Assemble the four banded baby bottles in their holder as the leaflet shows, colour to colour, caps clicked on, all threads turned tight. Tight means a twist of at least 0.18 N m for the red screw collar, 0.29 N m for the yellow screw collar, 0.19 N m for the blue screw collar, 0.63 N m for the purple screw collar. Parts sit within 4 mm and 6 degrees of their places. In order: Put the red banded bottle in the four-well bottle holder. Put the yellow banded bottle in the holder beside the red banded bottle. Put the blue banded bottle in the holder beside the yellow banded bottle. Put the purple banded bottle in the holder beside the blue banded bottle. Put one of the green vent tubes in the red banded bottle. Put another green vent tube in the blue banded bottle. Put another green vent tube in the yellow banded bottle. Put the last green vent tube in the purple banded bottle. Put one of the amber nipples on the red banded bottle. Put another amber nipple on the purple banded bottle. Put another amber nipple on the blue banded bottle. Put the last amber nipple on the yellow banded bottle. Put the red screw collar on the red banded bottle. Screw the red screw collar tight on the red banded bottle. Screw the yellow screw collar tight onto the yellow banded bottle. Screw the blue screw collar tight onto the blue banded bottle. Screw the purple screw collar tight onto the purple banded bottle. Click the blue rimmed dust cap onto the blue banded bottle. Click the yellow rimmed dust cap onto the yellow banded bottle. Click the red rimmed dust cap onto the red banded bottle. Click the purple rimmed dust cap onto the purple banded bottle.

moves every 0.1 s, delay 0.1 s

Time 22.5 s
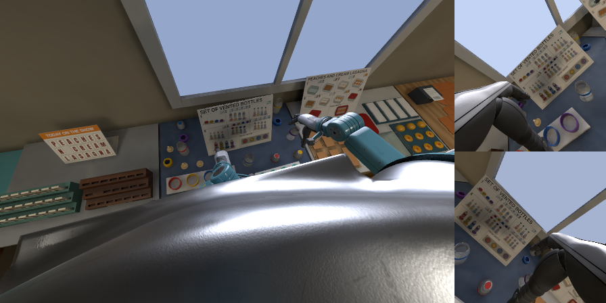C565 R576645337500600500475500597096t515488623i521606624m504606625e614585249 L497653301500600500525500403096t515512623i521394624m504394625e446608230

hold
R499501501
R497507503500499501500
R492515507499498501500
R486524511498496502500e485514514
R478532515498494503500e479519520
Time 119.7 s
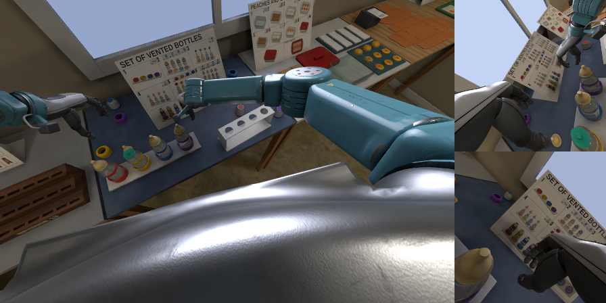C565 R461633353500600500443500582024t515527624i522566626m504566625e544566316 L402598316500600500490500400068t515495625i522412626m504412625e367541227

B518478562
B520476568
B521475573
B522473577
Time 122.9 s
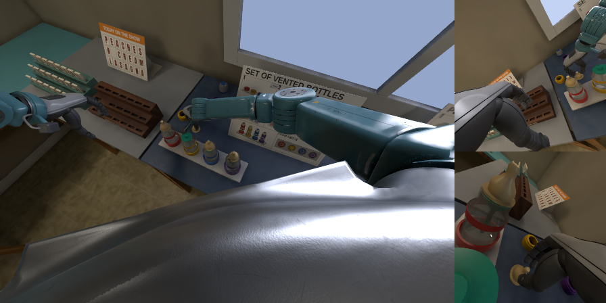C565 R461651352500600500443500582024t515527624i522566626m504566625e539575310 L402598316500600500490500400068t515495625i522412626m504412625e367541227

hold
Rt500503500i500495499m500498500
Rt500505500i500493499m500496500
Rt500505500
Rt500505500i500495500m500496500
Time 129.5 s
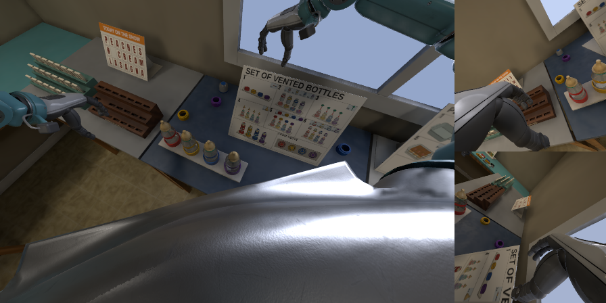C565 R538577367507599508431499573068t515505625i521588626m504589625e610536304 L402597316500600500490500400068t515495625i522412626m504412625e367541227

R552506506502497498500
R551513499501497498500
R547517495501497499500
R529512496
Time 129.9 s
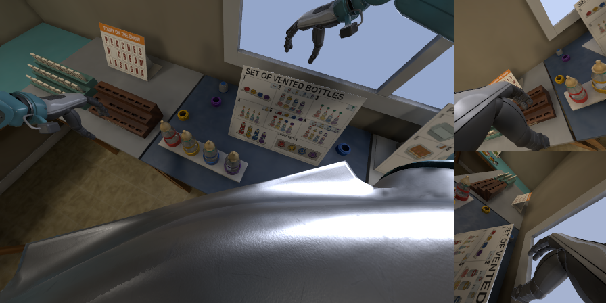C565 R560579370509599510428499570068t515505625i521588626m504589625e619536294 L401598316500600500490500400068t515495625i522412626m504412625e367541227

R511505498
hold
hold
R518510495500499499500
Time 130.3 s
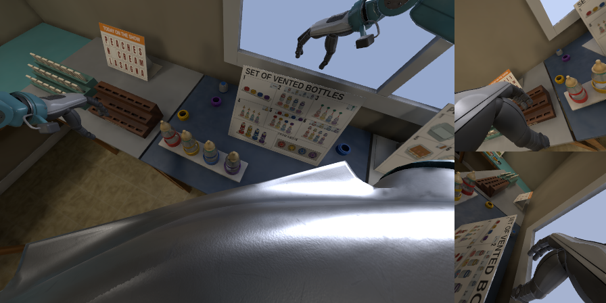C565 R568582369509599511427499568068t515505625i521588626m504589625e622536289 L402598316500600500490500400068t515495625i522412626m504412625e367541227

R538520490501498498500
R548525488501498498500
R547525488501497499500
R547525488501497499500
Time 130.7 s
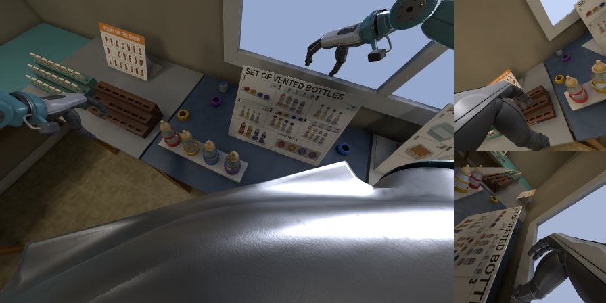C565 R580589365510599512426500567068t515505625i521588626m504589625e626536282 L401598316500600500490500400068t515495625i522412626m504412625e367541227

R547525488501498499500
R547526488501498499500
R546527489501498498500
R542530490501497498500
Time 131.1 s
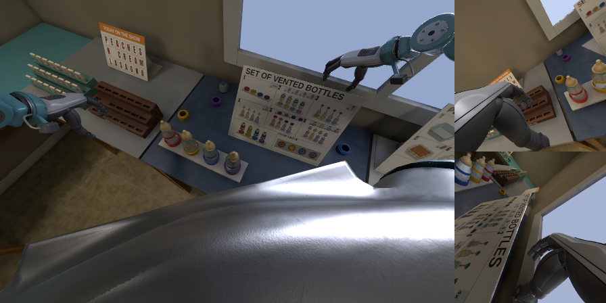C565 R600600360511598514423499564068t515505625i521588626m504589625e630535273 L401598316500600500490500400068t515495625i522412626m504412625e367541227

R536535491501497499500
R521544496501498499500
R506551503
R496553508
